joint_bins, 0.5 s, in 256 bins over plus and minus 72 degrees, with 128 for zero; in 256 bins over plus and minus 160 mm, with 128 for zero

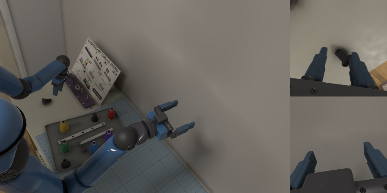R joints 10 8 132 0 -45 0, 614 -309 579, 98 -17 9, -17 -99 0, 94. L joints 28 20 66 -7 -99 97, 442 441 94, -25 0 -97, -79 -58 21, 44. Torso joints 830. Base. Camera 111 -554 1198, 52 45 -73, 77 -62 17

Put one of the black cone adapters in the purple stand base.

128 128 128 128 128 128 255 132 135 110 121 129 194 118 128 128 128 128
